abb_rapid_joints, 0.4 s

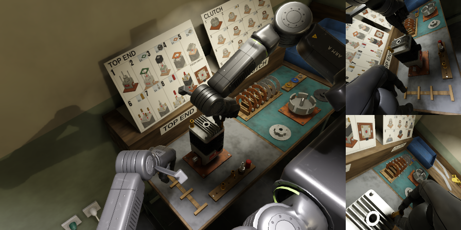R joints 114 0 -115 97 104 -102 165, 387 -36 1085, 0 -3 -100, 21 -98 3, 3, tips 16 33 124, 16 57 126, 6 45 62, -10 43 56, -22 42 51. L joints 104 81 -102 129 102 -54 -16, 338 238 1092, 0 0 -100, -50 87 0, 13, tips 15 -27 124, 15 -67 126, 7 -43 74, -10 -40 66, -21 -39 60. Torso joints 393. Base. Camera -42 435 1787, 58 -37 -72, -62 -78 -10
T_ROB_R: MoveAbsJ [114.4,0.2,-115.3,97.2,103.8,-101.6,165.1], vmax, fine, tool0;
T_ROB_R: g_MoveTo 2.6;
T_ROB_R: Set_thumb [15.6,33.3,124.3];
T_ROB_R: Set_index [16.3,56.8,126.2];
T_ROB_R: Set_middle [6.3,44.9,62.4];
T_ROB_R: Set_ring [-10.1,43.3,55.5];
T_ROB_R: Set_little [-21.9,41.5,50.9];
T_ROB_L: MoveAbsJ [104.0,80.8,-102.3,128.6,102.2,-53.9,-15.6], vmax, fine, tool0;
T_ROB_L: g_MoveTo 12.6;
T_ROB_L: Set_thumb [15.1,-27.4,124.5];
T_ROB_L: Set_index [15.1,-66.6,125.6];
T_ROB_L: Set_middle [6.7,-43.4,74.4];
T_ROB_L: Set_ring [-10.0,-40.1,66.1];
T_ROB_L: Set_little [-20.9,-39.1,59.8];
Set_torso [393.2];
Set_base [0.0,0.0,0.0];

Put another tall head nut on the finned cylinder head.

T_ROB_R: MoveAbsJ [117.4,4.6,-115.4,109.6,89.9,-94.0,149.2], vmax, fine, tool0;
T_ROB_R: g_MoveTo 7.4;
T_ROB_R: Set_thumb [16.1,30.4,124.4];
T_ROB_R: Set_index [16.6,60.2,126.3];
T_ROB_R: Set_middle [6.3,45.0,62.4];
T_ROB_R: Set_ring [-10.3,43.6,55.3];
T_ROB_R: Set_little [-21.2,40.8,51.1];
T_ROB_L: MoveAbsJ [104.1,80.8,-102.2,128.6,102.2,-54.1,-15.5], vmax, fine, tool0;
T_ROB_L: Set_thumb [14.9,-27.6,124.5];
T_ROB_L: Set_index [15.0,-66.3,125.6];
T_ROB_L: Set_middle [6.6,-43.5,74.6];
T_ROB_L: Set_ring [-10.1,-40.0,65.7];
T_ROB_L: Set_little [-20.6,-39.1,60.0];
Set_torso [392.4];
Set_base [0.1,0.0,0.0];
